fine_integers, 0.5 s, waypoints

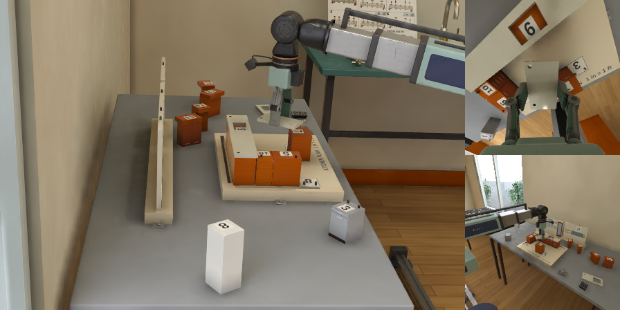R 632 -224 117, 1 -1 -100, -53 -85 0, 53. Camera 896 1551 717, -8 -93 -37, -100 6 5
63246,-22359,11739,30158,-8670,101,5312

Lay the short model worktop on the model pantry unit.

64519,-12285,12731,31320,-2000,16,4329
